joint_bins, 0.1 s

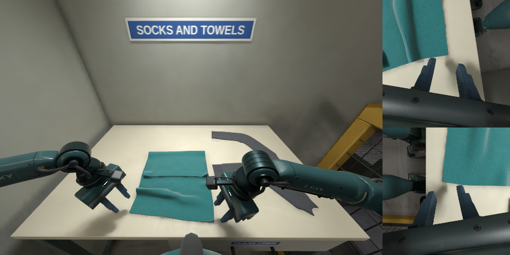R joints 60 47 -73 134 -106 84 -23, 303 -93 889, -1 27 -96, 96 26 7, 36. L joints 88 73 -101 128 -87 69 -64, 329 233 886, -5 -27 -96, -90 43 -7, 37. Torso joints 376. Base. Head 0 34. Camera 118 0 1322, 83 0 -56, 0 -100 0

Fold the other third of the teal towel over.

125 124 124 125 121 126 129 84 123 122 126 126 122 123 132 85 128 128 128 128 128 128
